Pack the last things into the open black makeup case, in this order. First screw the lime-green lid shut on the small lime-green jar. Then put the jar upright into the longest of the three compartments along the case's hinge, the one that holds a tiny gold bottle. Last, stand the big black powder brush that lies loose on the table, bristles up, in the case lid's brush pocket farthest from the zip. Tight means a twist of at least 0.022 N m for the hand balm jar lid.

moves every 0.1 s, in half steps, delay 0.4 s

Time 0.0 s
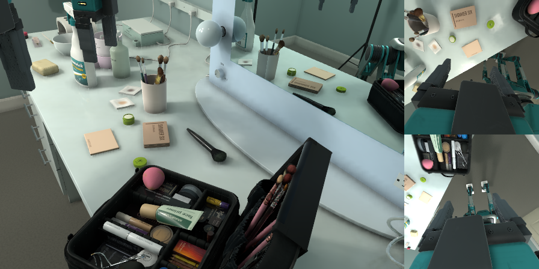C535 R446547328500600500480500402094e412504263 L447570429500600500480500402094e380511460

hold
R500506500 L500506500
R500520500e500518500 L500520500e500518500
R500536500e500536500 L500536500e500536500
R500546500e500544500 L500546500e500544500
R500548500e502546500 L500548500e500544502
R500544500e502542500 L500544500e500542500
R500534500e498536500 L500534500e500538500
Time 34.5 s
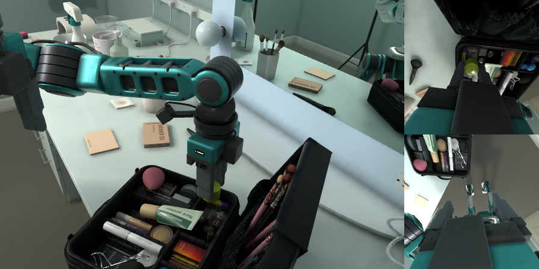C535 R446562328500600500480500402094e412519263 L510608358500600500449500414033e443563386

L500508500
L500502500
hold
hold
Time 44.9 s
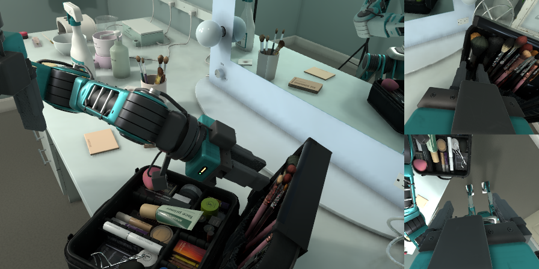C535 R446562328500600500480500402094e412519263 L529588349585553507501511401027e438578400

L479476508500500500539
L492490503
hold
hold
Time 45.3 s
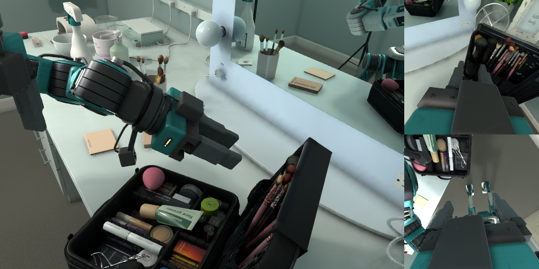C535 R446562328500600500480500402094e412519263 L517577351585553507502511401041e437577406

hold
hold
hold
hold
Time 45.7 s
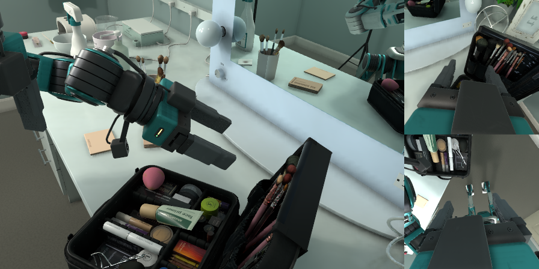C535 R446562328500600500480500402094e412519263 L515575352585553507501511401075e437577407

hold
hold
hold
hold
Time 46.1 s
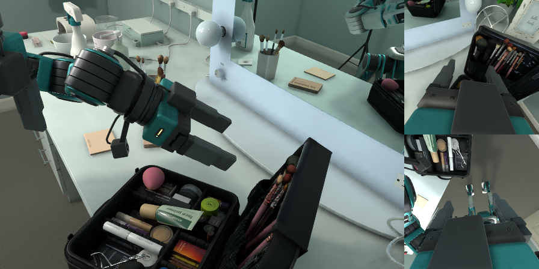C535 R446562328500600500480500402094e412519263 L515575352585553507501511401075e437577407

hold
hold
hold
hold
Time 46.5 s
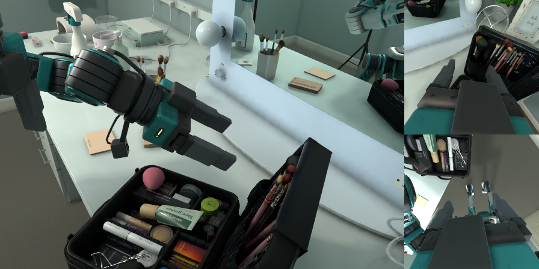C535 R446562328500600500480500402094e412519263 L515575352585553507501511401075e437577407

done
